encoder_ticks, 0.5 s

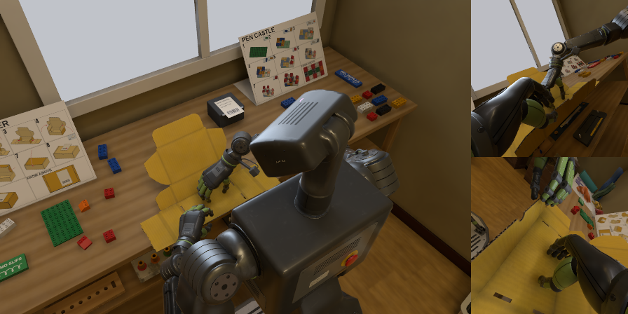R joints 45 26 -61 89 74 -63 -47, 447 -21 18, 7 1 -100, -2 100 1, 51, tips 15 14 124, 21 79 125, 4 81 125, -12 82 121, -27 84 109. L joints -24 27 -12 127 71 -29 -36, 334 71 78, 32 -61 -72, -67 39 -63, 19, tips 15 -30 124, 21 -64 125, 4 -64 126, -12 -65 122, -28 -66 109. Torso joints 406. Base. Camera -264 360 1082, 57 -37 -73, -55 -84 0
2565,2349,1355,3059,2894,1331,1515,51,15,14,124,21,79,125,4,81,125,-12,82,121,-27,84,109,1780,2350,1915,3492,2851,1717,1638,19,15,-30,124,21,-64,125,4,-64,126,-12,-65,122,-28,-66,109,406,0,0,2048

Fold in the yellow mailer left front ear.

2553,2348,1355,3044,2900,1346,1493,37,12,19,124,21,82,125,4,81,125,-13,82,121,-28,85,109,1682,2293,2065,3564,2769,1672,1881,8,15,-35,123,21,-60,125,4,-61,125,-12,-62,122,-28,-64,109,405,0,0,2048
